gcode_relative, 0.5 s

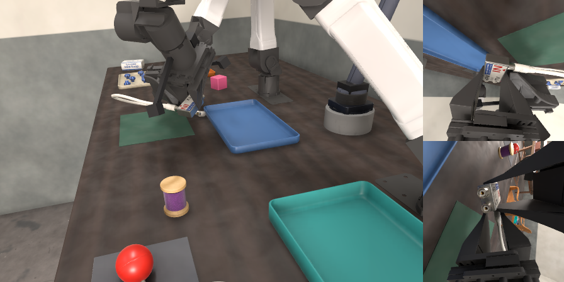R 363 -97 814, 44 78 -45, 28 36 89, 24. L 339 -75 821, -40 -48 -78, 72 -69 6, 34. Camera 438 555 1037, -19 -88 -44, -97 24 -6

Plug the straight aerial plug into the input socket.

T1 G91 G1 X0.5 Y-58.1 Z26.5 A-1.0 B0.4 C0.2 S39.9
T2 G91 G1 X24.1 Y13.8 Z-26.2 A7.8 B-8.0 C-2.4 S24.2
